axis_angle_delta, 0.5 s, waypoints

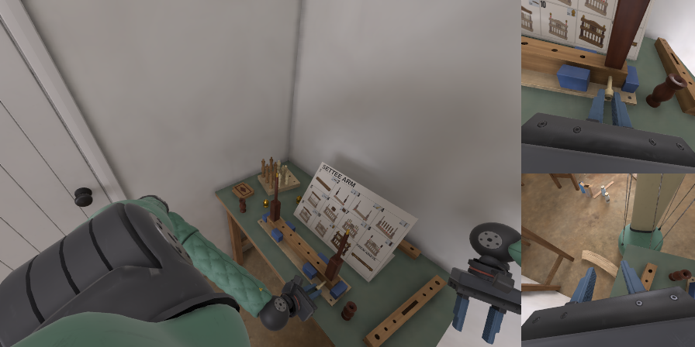R 590 -131 248, -62 -26 -74, -39 92 0, 46. L 496 197 36, 89 -13 -44, -14 -99 0, 14. Base. Camera 120 66 834, 53 59 -61, 74 -67 0

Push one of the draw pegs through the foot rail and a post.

right position: 0.0 0.0 0.0
left position: 2.0 -0.3 0.0; gripper: 0.0
base: 0.0 0.0 0.0
